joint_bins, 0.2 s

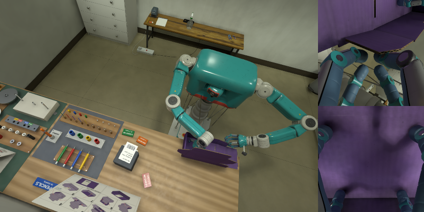R joints 81 14 -65 65 75 -91 11, 507 0 14, 0 1 -100, 60 80 0, 117, tips 0 -65 123, 65 0 123, 0 65 123, -65 0 123. L joints 38 78 -54 124 -65 34 -11, 371 184 40, 12 -81 -58, 75 -31 59, 15, tips 0 14 123, 15 0 123, 0 -14 123, -15 0 123. Torso joints 363. Base. Camera 920 -202 1077, -51 -12 -85, -36 93 8

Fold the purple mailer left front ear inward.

128 128 128 128 128 128 128 229 128 129 128 128 128 128 128 128 128 129 128 129 137 114 129 106 133 141 122 30 128 128 128 128 128 128 128 128 128 128 128 128 128 128 128 128
